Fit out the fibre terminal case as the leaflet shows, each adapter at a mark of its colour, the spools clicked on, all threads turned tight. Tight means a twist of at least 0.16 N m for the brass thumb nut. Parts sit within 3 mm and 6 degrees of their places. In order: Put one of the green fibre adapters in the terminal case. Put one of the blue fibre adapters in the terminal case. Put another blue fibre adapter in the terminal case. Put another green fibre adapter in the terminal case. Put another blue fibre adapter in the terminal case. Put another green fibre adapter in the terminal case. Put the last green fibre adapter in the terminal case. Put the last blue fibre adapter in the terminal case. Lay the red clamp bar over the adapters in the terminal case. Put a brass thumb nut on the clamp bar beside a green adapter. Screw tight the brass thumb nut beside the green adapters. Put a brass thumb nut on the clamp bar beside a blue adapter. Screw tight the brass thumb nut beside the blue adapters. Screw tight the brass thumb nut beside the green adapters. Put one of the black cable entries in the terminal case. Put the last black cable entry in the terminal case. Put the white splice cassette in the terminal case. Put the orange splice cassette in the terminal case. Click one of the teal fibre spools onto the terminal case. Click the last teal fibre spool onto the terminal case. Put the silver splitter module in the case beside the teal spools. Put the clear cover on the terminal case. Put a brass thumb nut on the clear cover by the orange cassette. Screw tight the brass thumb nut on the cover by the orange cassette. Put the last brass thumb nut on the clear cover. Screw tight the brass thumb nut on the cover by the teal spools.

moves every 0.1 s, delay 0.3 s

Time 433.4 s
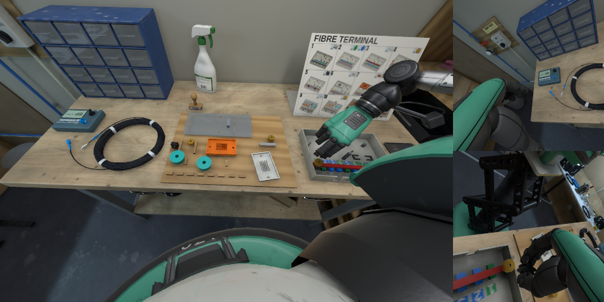C555 R575591315491599511427501432017t515530625i523560625m507563626r490541561l478540555e622513258 L382515278500600500548500412096t515512623i521394624m504394625r487393622l472396602e375524198 E482552

R513500488502480502500
R512500488501480502500
R512501488501480502500t500504499
R512502488501480503500t500505499i499499499m499497499r500500499l500500499
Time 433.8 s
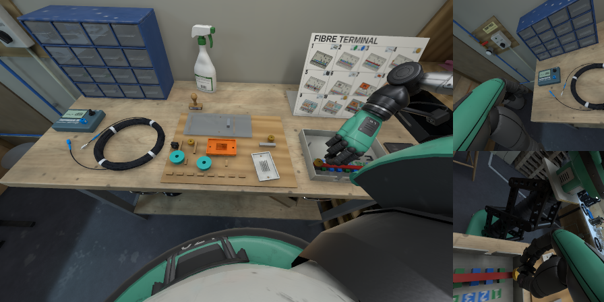C555 R580591310485598510449501414017t515529624i524560625m507563625r490541563l479539557e622513257 L382515278500600500548500412096t515512623i521394624m504394625r487393622l472396602e375524198 E482552

R513502488501480503500r500500498l500501498
R513503488501480502500t500505499i499498499m500496499r500500497
R511507489500481502500t500507498m500495498l501501498
R510512490500484502500t500508498i500497499r500500497l500501498
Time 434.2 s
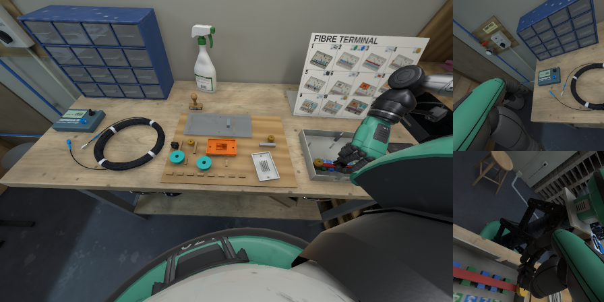C555 R585592306479598507473501404017t515530624i524560625m507563625r490541564l479539558e622512256 L382515278500600500548500412096t515512623i521394624m504394625r487393622l472396602e375524198 E482552

R507513494500489502500l500501498
R503507497500494501500r500500497l500500498
Rm500495498r500501498l500501498
R500499500500500499500
